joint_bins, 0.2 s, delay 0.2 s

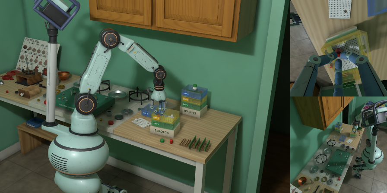R joints 44 11 116 10 46 -6, 283 -286 134, 0 -1 -100, 72 -70 1, 10, tips 0 -12 147, 11 6 147, -12 7 147. Torso joints 212. Base. Camera -1435 -1264 1116, 77 48 -41, 53 -85 0

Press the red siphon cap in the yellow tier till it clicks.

128 130 129 128 125 128 1 128 129 128 127 128 128 131 126 128 128 128 128 128
